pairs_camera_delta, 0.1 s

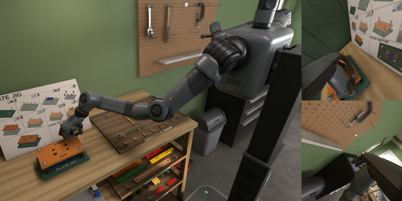R 481 -388 1379, 29 72 64, 28 -70 66, 96, tips 17 -13 122, 29 106 123, 6 107 125, -18 107 121. L -384 180 920, -2 87 50, 87 -23 43, 12, tips 17 -27 108, 26 -66 109, 6 -44 75, -13 -41 66. Base. Camera 687, 1 -87 -49

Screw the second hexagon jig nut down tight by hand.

R: position x=+0 y=+0 z=+0 thumb thumb_x=+0 thumb_y=+0 thumb_z=+0 index index_x=+0 index_y=+0 index_z=+0 middle middle_x=+0 middle_y=+0 middle_z=+0 ring ring_x=+0 ring_y=+0 ring_z=+0 | L: position x=+1 y=+0 z=+1 rotation rx=+0.1 ry=-7.4 rz=-4.1 grip=-1 thumb thumb_x=+0 thumb_y=+0 thumb_z=+0 index index_x=+0 index_y=+0 index_z=+0 middle middle_x=+0 middle_y=+0 middle_z=+0 ring ring_x=+0 ring_y=+0 ring_z=+0 | base forward=+0 left=+0 turn_left=+0.0
